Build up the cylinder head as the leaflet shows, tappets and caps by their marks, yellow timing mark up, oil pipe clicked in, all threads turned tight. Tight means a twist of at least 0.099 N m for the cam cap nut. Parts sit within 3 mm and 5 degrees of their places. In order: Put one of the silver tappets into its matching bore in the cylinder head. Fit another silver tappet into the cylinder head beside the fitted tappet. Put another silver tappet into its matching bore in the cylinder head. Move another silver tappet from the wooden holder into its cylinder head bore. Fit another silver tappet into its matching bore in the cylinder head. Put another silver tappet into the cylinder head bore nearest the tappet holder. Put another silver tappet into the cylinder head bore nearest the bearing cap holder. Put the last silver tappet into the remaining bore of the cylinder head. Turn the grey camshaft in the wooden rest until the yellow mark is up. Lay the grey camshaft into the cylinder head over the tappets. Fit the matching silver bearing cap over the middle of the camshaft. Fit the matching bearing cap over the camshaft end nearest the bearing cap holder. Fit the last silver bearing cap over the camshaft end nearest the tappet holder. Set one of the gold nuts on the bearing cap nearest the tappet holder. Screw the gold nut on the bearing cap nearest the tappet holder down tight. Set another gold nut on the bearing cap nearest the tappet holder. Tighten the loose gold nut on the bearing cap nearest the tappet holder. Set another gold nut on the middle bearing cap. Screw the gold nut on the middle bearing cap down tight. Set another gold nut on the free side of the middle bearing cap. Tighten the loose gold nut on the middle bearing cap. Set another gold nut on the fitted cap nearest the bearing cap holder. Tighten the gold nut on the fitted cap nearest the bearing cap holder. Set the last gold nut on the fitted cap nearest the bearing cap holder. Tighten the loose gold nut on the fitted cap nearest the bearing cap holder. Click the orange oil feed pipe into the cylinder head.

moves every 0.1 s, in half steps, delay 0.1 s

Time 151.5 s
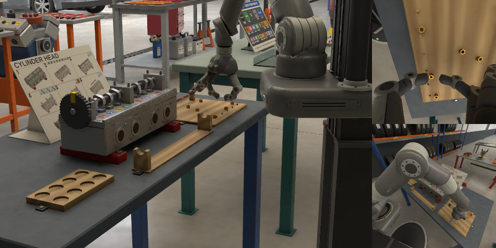C517 R533642796496600502416495555022t500476658i530622659m500522660r470623659e559501730

R507504509
R500500502500500500500
hold
hold
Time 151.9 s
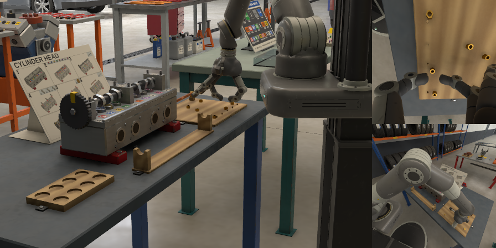C517 R536644799495600502412495548022t500476658i530622659m500522660r470623659e561504733

R500502498
R500514500
R500526500500502500500
R500530500
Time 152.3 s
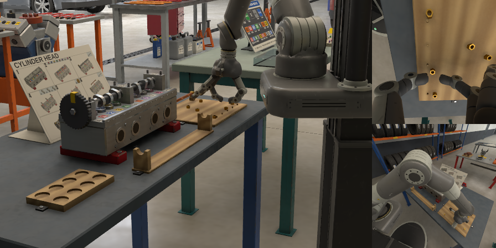C517 R536646799495600502412495548022t500476658i530622659m500522660r470623659e561505733

R500528500500502500500
R500522500
R500516502
R500508500
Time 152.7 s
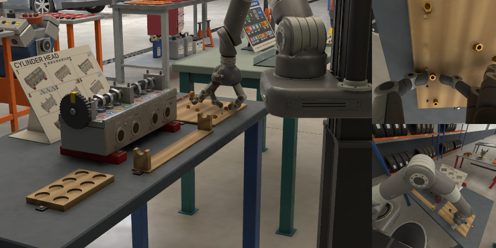C517 R536652799496600502413495549022t500476658i530622659m500522660r470623659e560508736

hold
hold
Rt500504500i500502498m500496500r500502498
Rt500505500m500495500
hold
